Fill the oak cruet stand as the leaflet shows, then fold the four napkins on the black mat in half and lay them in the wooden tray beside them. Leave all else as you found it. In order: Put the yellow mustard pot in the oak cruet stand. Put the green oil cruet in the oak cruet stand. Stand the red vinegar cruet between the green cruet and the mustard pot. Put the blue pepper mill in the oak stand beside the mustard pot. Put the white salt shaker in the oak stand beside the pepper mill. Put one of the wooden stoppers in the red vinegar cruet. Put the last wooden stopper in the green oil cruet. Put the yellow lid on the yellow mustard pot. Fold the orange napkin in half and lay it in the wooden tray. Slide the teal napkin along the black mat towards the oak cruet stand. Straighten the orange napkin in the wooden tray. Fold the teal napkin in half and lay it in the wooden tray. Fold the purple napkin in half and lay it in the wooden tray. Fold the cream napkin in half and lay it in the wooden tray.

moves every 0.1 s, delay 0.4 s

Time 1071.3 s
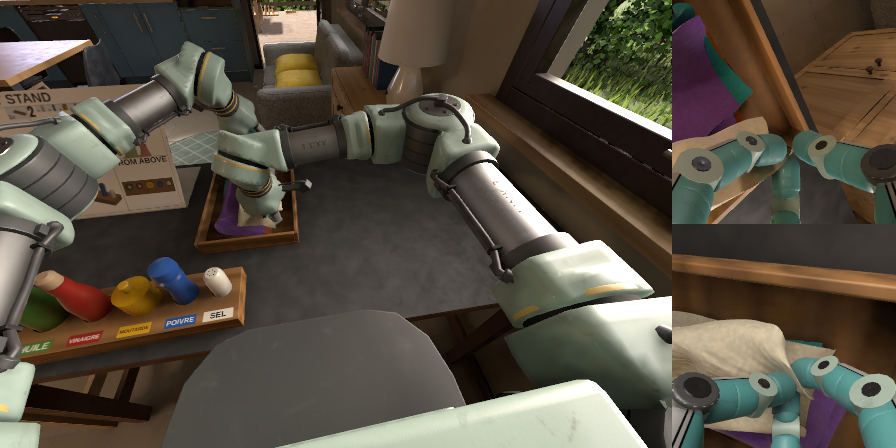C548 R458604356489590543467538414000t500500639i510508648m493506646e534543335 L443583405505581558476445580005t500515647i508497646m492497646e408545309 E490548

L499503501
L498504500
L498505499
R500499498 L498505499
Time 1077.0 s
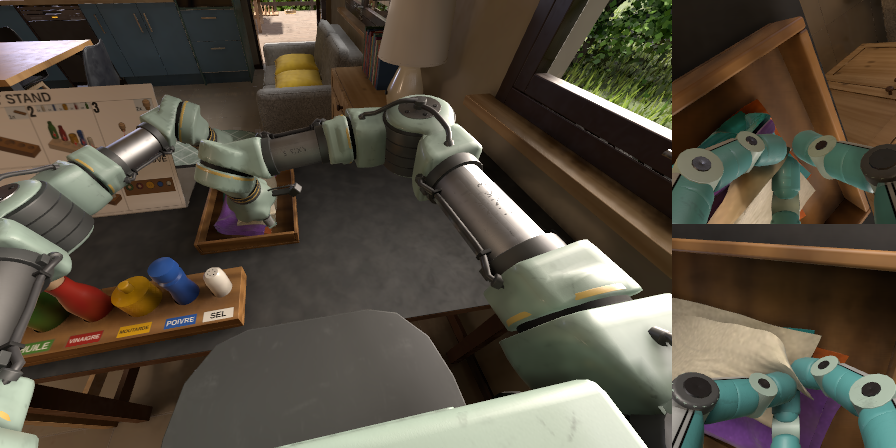C548 R455606354494590543471540413000t500500639i510507648m493506646e528543333 L424604406505581558476445580005t500515647i508497646m492497646e399558304 E490548

R502500500498490495500
R502500500498490495500 L500500498
R502500500498490495500
R502499499498490494500
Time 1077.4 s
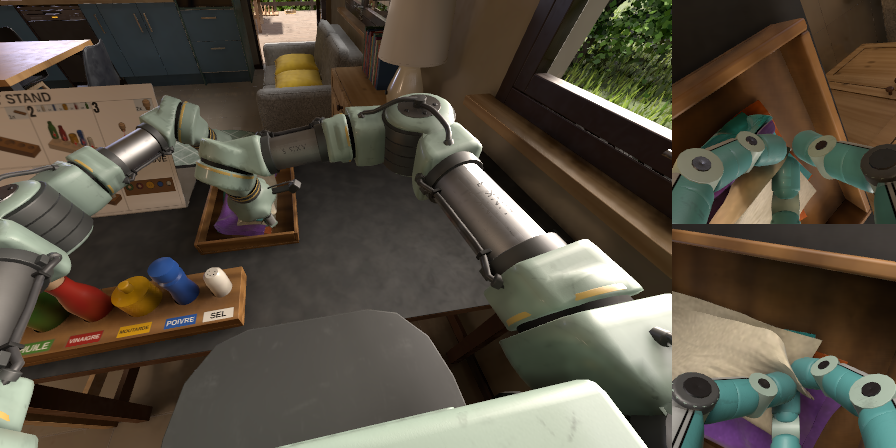C548 R455607354495591541480540410000t500500639i510508648m493506646e527542333 L423604406505581558476445580005t500515647i508497646m492497646e399559304 E490548

R503499500498490494500 L500499499
R503499500498490495500
R503500500498490495500 L500499499
R502500499498490495500
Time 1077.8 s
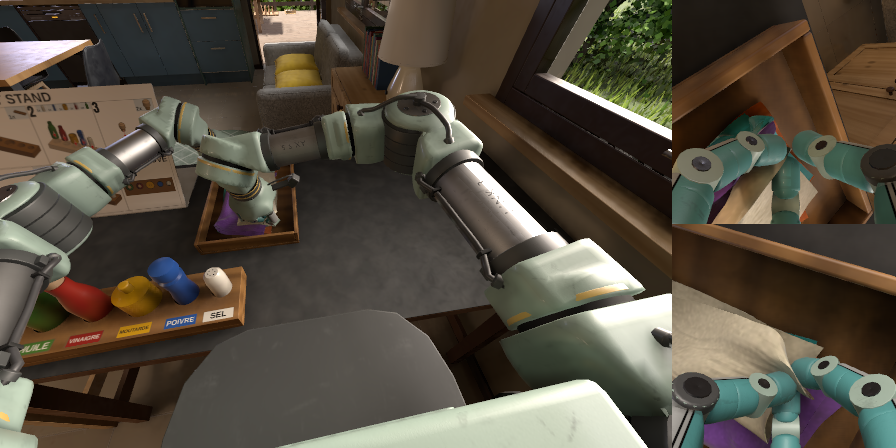C548 R455607355496592539493538408000t500500639i510508648m493506646e527541333 L423605405505581558476445580005t500515647i508497646m492497646e398559304 E490548

R502500500498490495500 L500500498
R502500499498490495500
R502500500498492496500
R502500499499493497500
